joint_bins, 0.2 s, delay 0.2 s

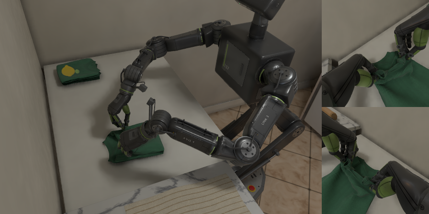R joints 75 20 -73 77 59 -60 48, 612 0 67, -8 27 -96, 97 22 -2, 1, tips 16 33 124, 22 50 125, 2 47 125, -12 47 121, -28 49 109. L joints 63 31 -53 81 61 -67 30, 613 118 68, -8 -27 -96, -97 24 2, 0, tips 11 -45 123, 22 -53 126, 5 -61 124, -12 -51 121, -27 -53 110. Torso joints 318. Base. Camera 796 820 899, -30 -69 -66, -92 38 2

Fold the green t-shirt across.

128 125 128 120 132 128 123 0 128 128 128 128 128 128 128 128 128 128 128 128 128 128 128 128 126 128 123 129 130 125 0 128 128 128 128 128 128 128 128 128 128 128 128 128 128 128 128 128 128 128
